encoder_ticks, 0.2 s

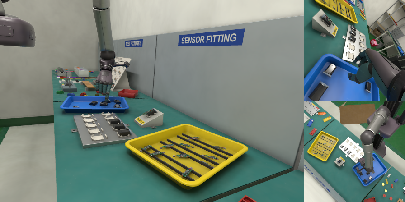R joints -14 72 20 87 131 -66 -9, 446 116 877, -4 1 -100, -31 -95 0, 24, tips 15 19 124, 15 74 125, 7 43 74, -10 40 66, -22 39 59. Torso joints 865. Base. Camera 208 -797 1096, 46 86 -23, 89 -46 7
1891,2862,2276,3035,3541,1296,1943,24,15,19,124,15,74,125,7,43,74,-10,40,66,-22,39,59,865,0,0,2048

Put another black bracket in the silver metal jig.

1816,2928,2317,2862,3636,1182,1967,24,15,19,124,15,74,125,7,43,73,-10,41,65,-21,39,59,864,0,0,2048
